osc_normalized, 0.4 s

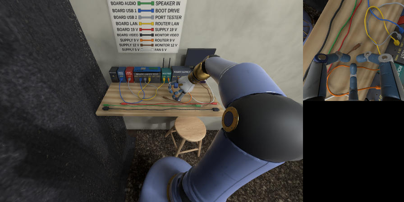R 484 24 49, 25 47 -84, 96 -2 27, 17, tips 0 -17 132, 14 8 132, -14 8 133. Base. Head 0 44. Camera 22 151 439, 72 0 -69, 0 -100 0

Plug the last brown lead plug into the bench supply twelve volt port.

[0.002, 0.017, -0.039, -0.004, -0.007, 0.005, 0.76, 0.000, 0.000, 0.000, 0.000, 0.000, 0.000, 0.000, 0.000, 0.000, 0.000, 0.000, 0.000, 0.000, 0.000]
